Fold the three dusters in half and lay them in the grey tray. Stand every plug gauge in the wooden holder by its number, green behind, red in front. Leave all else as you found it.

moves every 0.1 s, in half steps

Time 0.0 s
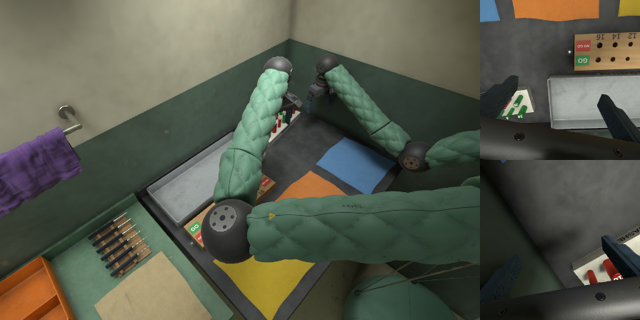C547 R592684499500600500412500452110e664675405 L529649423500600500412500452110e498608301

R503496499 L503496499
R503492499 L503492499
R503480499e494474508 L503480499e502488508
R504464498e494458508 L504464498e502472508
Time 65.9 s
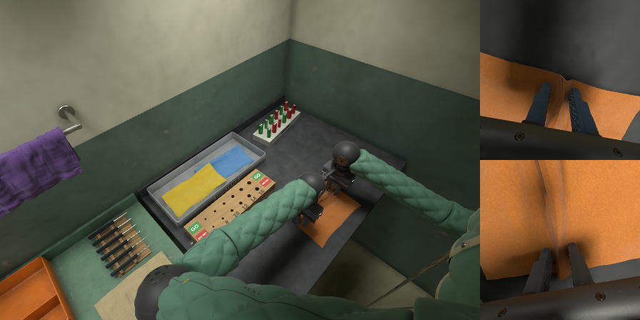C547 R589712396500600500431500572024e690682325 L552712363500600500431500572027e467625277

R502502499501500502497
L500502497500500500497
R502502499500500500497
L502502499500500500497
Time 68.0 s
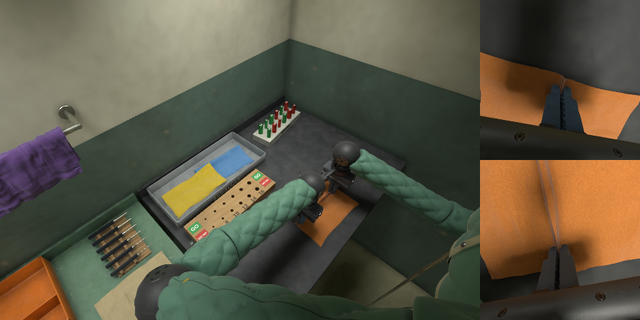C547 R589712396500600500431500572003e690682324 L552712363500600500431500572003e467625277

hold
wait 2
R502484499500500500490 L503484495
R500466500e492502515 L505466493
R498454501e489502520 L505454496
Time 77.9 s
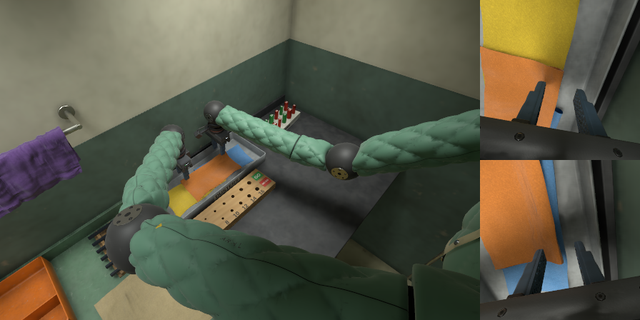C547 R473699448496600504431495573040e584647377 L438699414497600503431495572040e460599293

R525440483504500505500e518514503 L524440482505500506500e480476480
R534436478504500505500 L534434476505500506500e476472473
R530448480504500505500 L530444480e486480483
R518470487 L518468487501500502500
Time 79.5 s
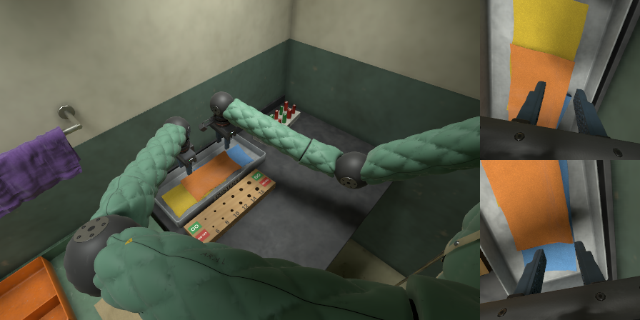C547 R479686443493599507432490572040e591654374 L444686409493600507431490572040e452591284

R504468499e487458509 L503468500e513482518
R504454499e485444507 L504454499e511468519
R504452499e485440507 L504452499e511464519
R503460500e485444507 L503460497e513472521
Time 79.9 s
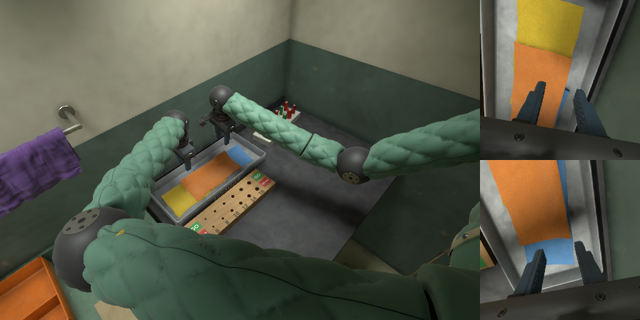C547 R479679443493599507432490572040e591647374 L444679409493600507431490572040e452584284

R503476500e485460510 L503476500e513488521
hold
L503498500
hold
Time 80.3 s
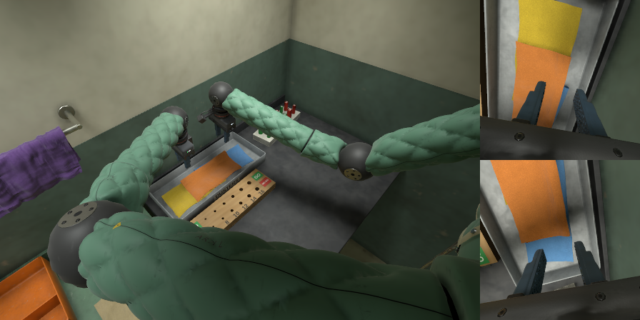C547 R479676443493599507432490572040e591644374 L444676409493600507431490572040e452581284

hold
R526496517500490500500 L502488459505496496540
R548496538500480497500 L499482419509492492540
R562496550500476497500 L494480395512490490540
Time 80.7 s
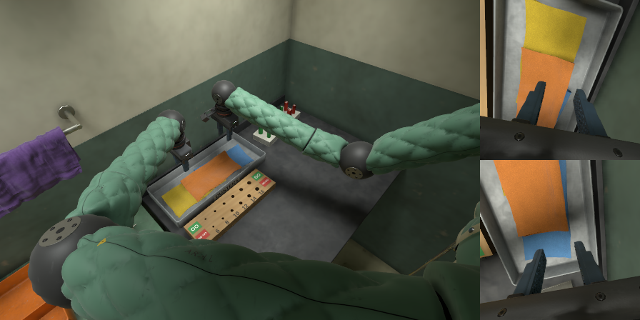C547 R483677447493600507427490568040e594645376 L443675402495599510429490570043e449581274

R559496547497476497500 L499480398512492490540
R556502547497476497500 L500482402511492488540e480502404
R556502549499476496500 L502484401511490488527e483498401
R552502548500478497500 L504486404511490488500e489498401
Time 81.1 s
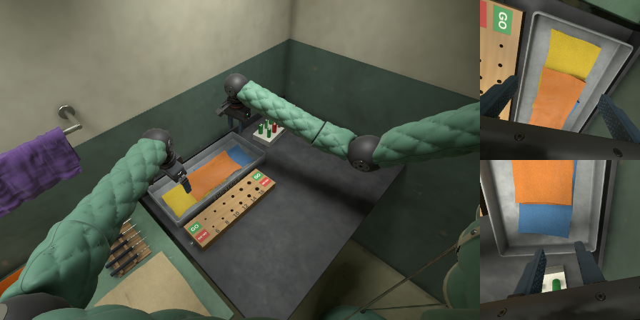C547 R495677456495600505416493554040e602645384 L443672381502598518424490564110e443580249

R552502545500478497500 L509486403509492489500
R551502543499476498500 L509486403509492489500
R549502542497476497500 L511490403511492488500
R548502540497476497500 L513492402512490490500
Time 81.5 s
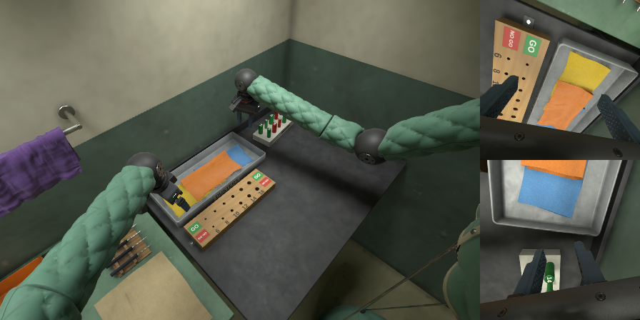C547 R505678466496600503408495539040e610644391 L444670361508596526419491559110e442578225

R545504537500478497500 L517492406512490490500
R545506537500482497500 L518496405511490488500e511486409
R544508539499484498500 L518496405511490488500
R543508537499484498500e516482534 L521494405511490488500
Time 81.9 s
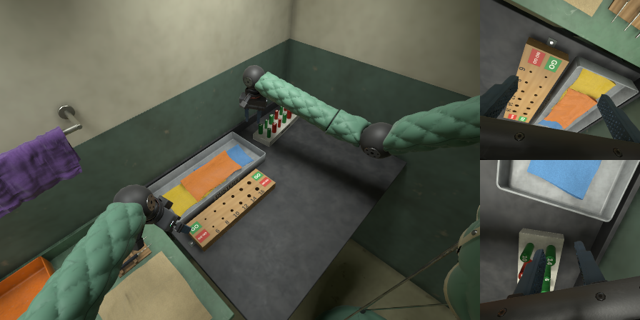C547 R513679473498600502403497526040e616643396 L447669341513593535415493552110e445575203

R543510537499484498500 L524496405511492488500
R541512536499484498500 L527496406512492490500
R540514534499486498500 L528496404512490490500
R539516530499486498500 L530496406512490487500
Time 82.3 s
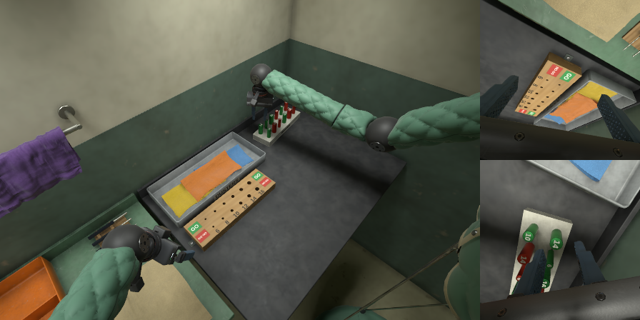C547 R521682481499600501401499515040e621641401 L452669322517588543411495545110e451570182

R539518533499484498500 L531496404512490487500
R537518531499484498500 L535496406512490490500
R533516529499486498500 L535496412511492491500
R521510519500492500500 L524496445508496493500
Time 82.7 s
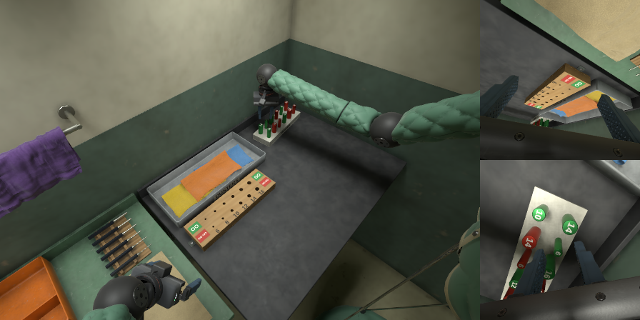C547 R529686487500600500400500504040e626640405 L458668303521583552408499539110e459561163

R508504506500496500500
hold
L501498502499500498500
hold
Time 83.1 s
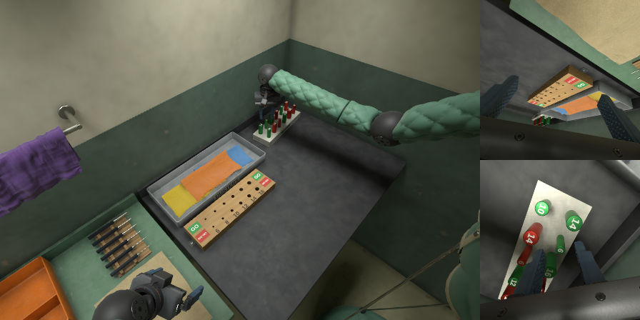C547 R529687488500600500400500502040e626639406 L459669300522582553408500538110e460560161

hold
hold
hold
L504496502
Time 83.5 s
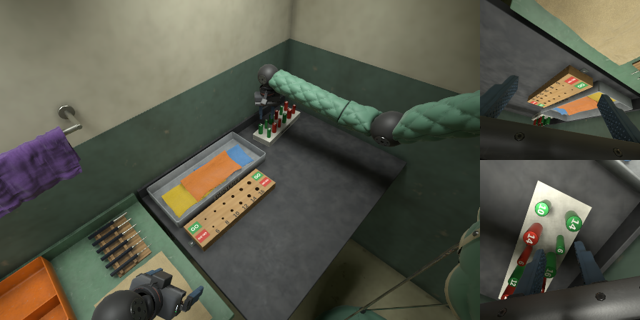C547 R529687488500600500400500502040e626640405 L459668300522582553408500538110e460560161

R503498500 L504498502
L504498502
hold
hold
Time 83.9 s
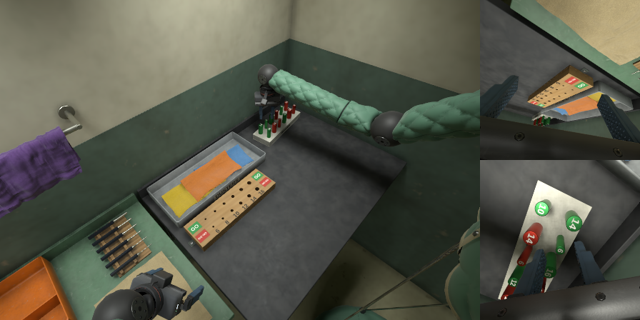C547 R529687488500600500400500502040e626639406 L459669300522582553408501538110e460560161

hold
R504512507
R505526515
R506536513
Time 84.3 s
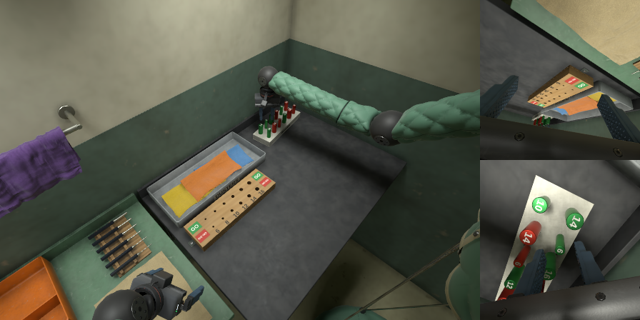C547 R530691490500600500400500502040e625639406 L459668300522582553408500538110e460560161

R504536507
R504540502
R503536500
R504522499
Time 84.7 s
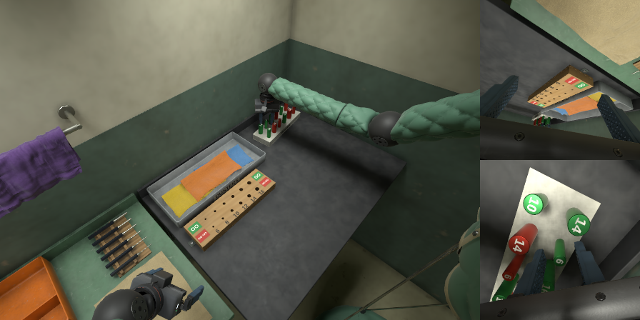C547 R530699490500600500400500502040e624639405 L459668300522582553408500538110e460560161

hold
hold
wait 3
R501498502
hold
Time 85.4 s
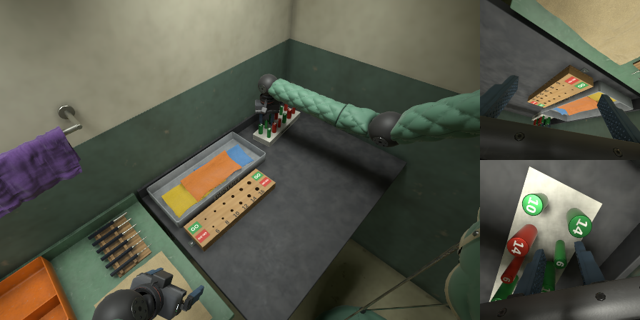C547 R530700491500600500400500502040e624639405 L459668300522582553408501538110e460560161

hold
hold
R503498500500500500494
hold
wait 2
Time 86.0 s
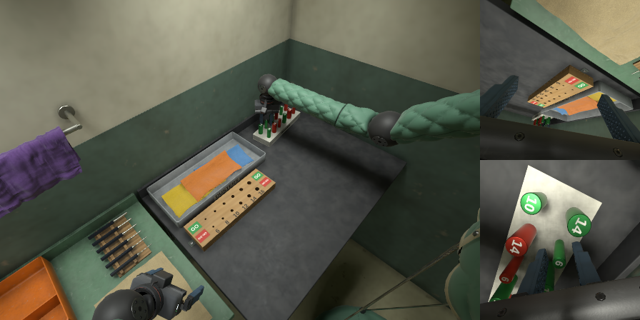C547 R530700491500600500400500502034e624639405 L459668300522582553408500538110e460560161

R503496497498500501494
hold
R503498500500500500494
R503498500
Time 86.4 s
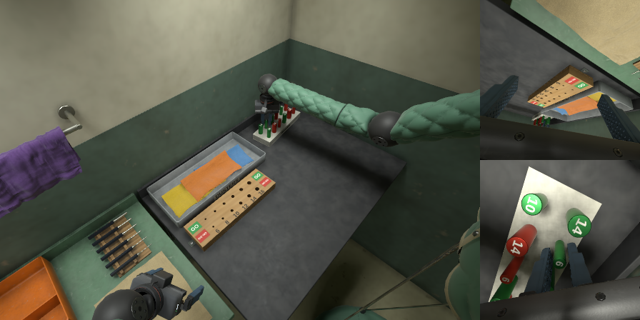C547 R530700490500600499400500502022e624639405 L459668300522582553408500538110e460560161

R503498500501500502494
hold
R504496499500500500494
hold
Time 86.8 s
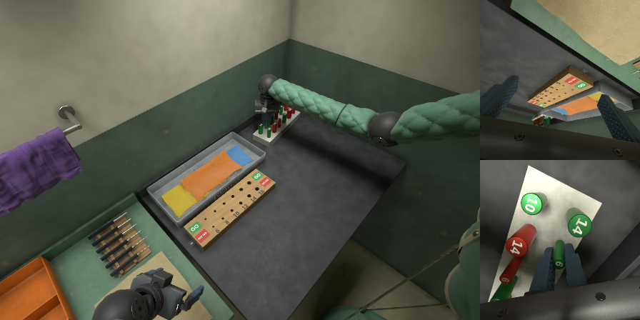C547 R530700491500600500400500502014e624639405 L459668300522582553408500538110e460560161

hold
hold
R502498499500500500495
hold
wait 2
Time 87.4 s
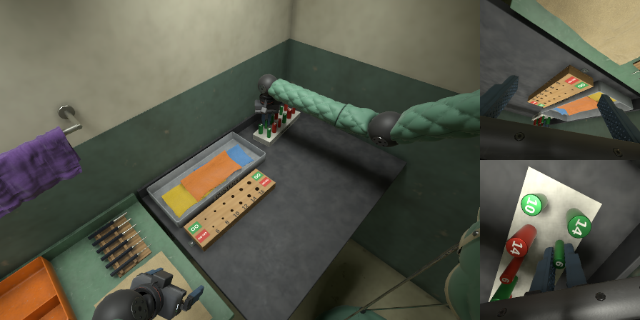C547 R530700490500600500400500502014e624639405 L459668300522582553408500538110e460560161

R503488500
R503478500
R503466500
R504458499
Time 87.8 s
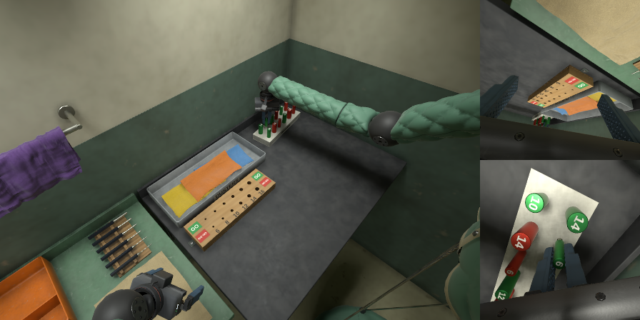C547 R530696491500600500400500502014e624639405 L459668300522582553408500538110e460560161

R503446500
R503438500
R502424499
R503418500e493478519
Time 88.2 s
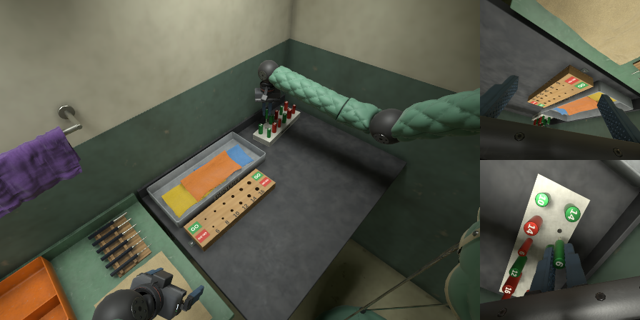C547 R529682490500600500400500502014e625638407 L459668300522582553408500538110e460560161

R503442500e492480518
Re488484510
hold
hold
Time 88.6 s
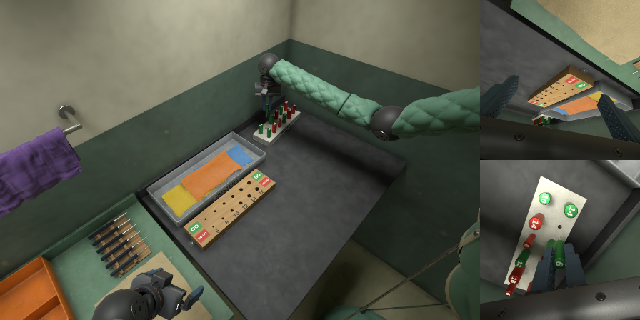C547 R530677491500600500400500502014e626636409 L459668300522582553408500538110e460560161

R497496457
R491496413
R487500387
R485498391
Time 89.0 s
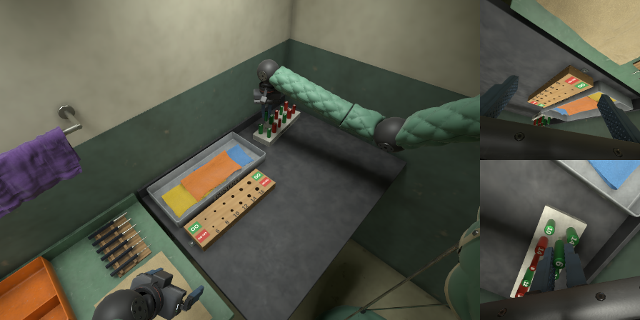C547 R527677474500600500400500502014e629643402 L459668300522582553408500538110e460560161

R480502391
R475502397
R472504400
R468502401
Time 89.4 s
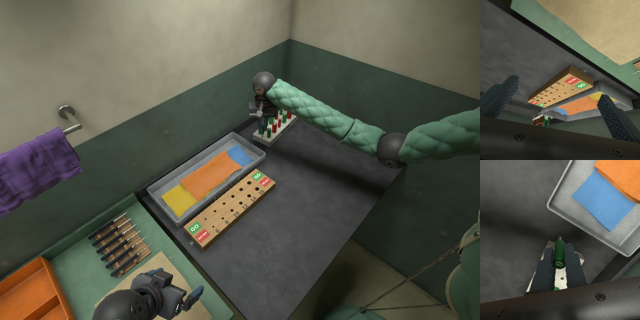C547 R521678453500600500400500502014e628651391 L459669300522582553408501538110e460560161

R463502405e474518461
R458504402e468516459
R457504405e465512459
R452504401
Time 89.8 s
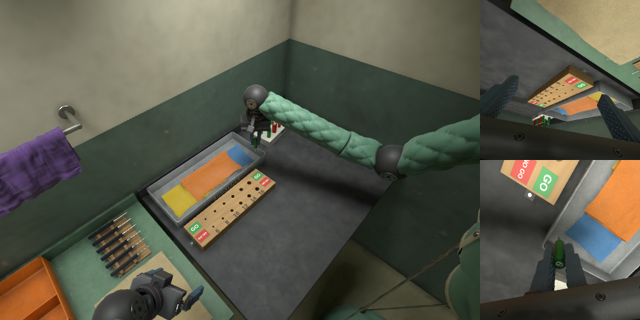C547 R512679433500600500400500502014e625655382 L459668300522582553408500538110e460560161

R449506401
R449510401
R449508407
R445508405
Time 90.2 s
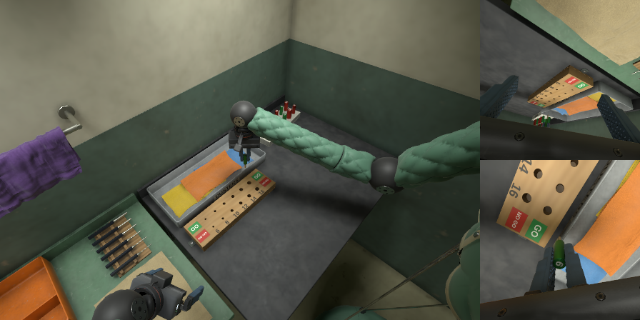C547 R502681415500600500400500502014e617658372 L459669300522582553408501538110e460560162

R444508408
R444510408e451496458
R445510412e450494461
R444510416e448492461
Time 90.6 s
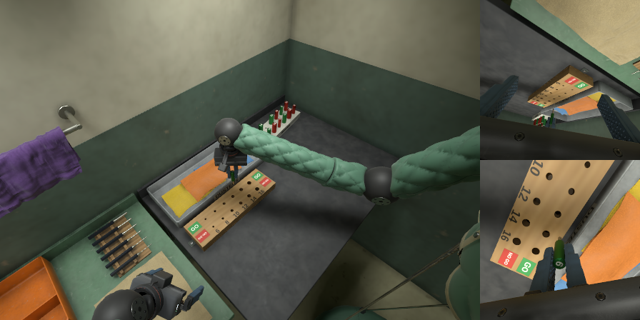C547 R490684397500600500400500502014e609659362 L459668300522582553408501538110e460560162

R445510421e446490459
R446510425e446486462
R448510431
R450510432
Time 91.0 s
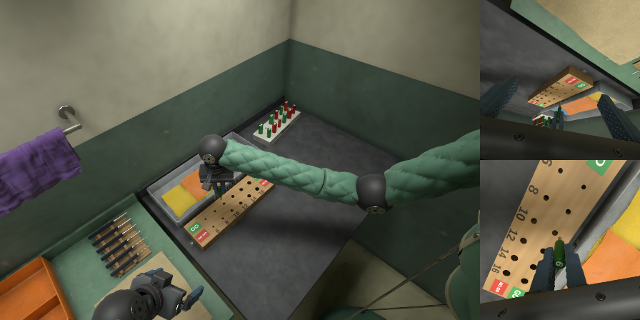C547 R477687379501600500400501502014e600657354 L459668300522582553408501538110e460560162

R448510434
R451510437e450478472
R452510441e453474498
R457512447e456472507
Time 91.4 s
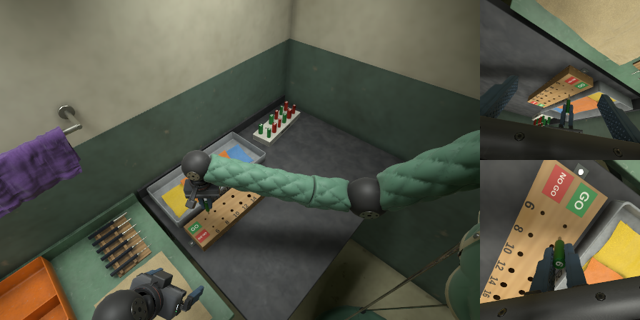C547 R466690366500600500400500502014e592654349 L459669300522582553408501538110e460560162

R474508467498500501500e467478505
hold
R502496499
hold
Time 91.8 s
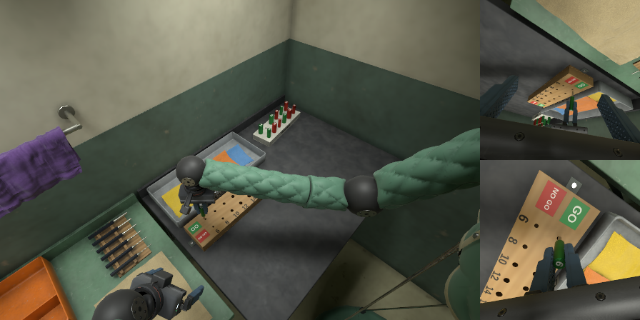C547 R464691364500600500400500502014e590652349 L459669300522582553408501538110e460560162

R503496500
R504500502
R505502503
R505504503
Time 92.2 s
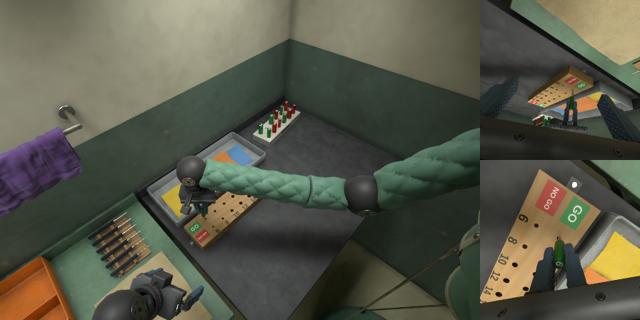C547 R464691364500600500400500502014e590652350 L459668300522582553408500538110e460560162

R508502503
R507500502
hold
hold
R500498500
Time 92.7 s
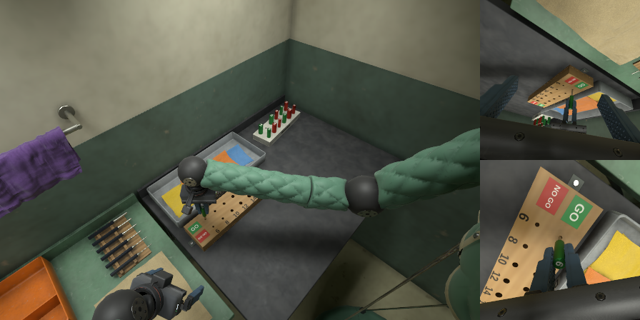C547 R465692364500600500400500502014e590653350 L459668300522582553408500538110e460560162

R500500500
R500502500
R503504500
R503506500
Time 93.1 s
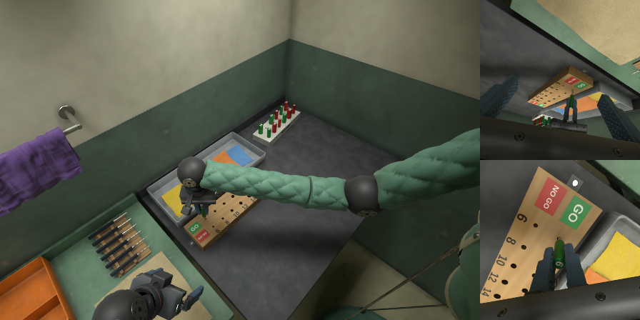C547 R464693364500600500400500502014e590653350 L459668300522582553408500538110e460560162

R503508500
R503512500
R503512500
R503516500
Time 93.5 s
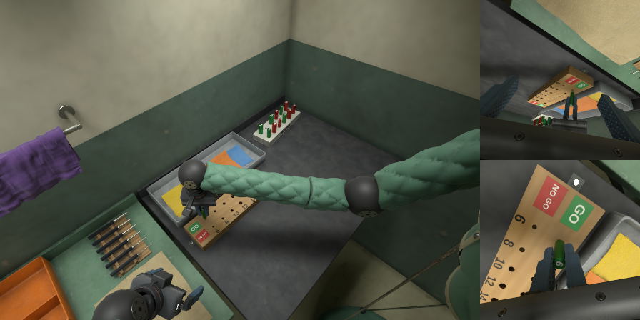C547 R464696364500600500400500502014e590653349 L459668300522582553408500538110e460560162

R503516500
R504510499
R503502500
hold
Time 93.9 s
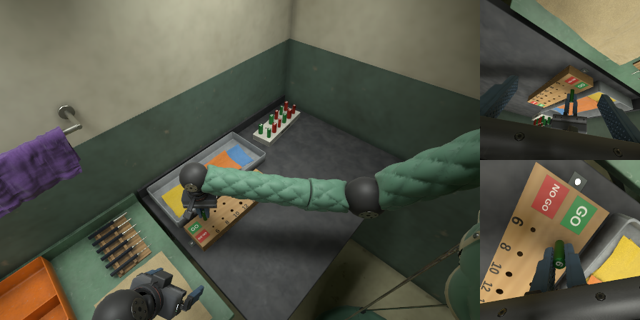C547 R464699364500600500400500502014e591653349 L459668300522582553408500538110e460560162

R503496500
hold
hold
R503496500500500500523
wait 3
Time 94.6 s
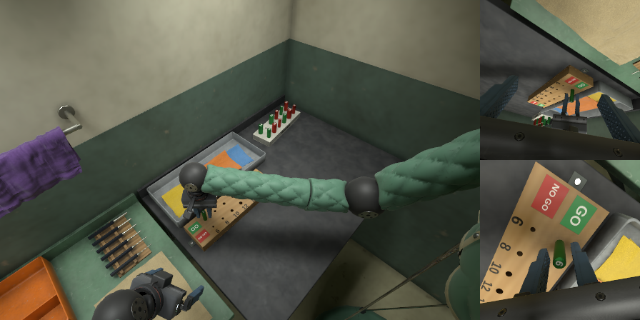C547 R464699364500600500400500502037e590653349 L459668300522582553408500538110e460560162

hold
hold
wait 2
R503478500
R503456500
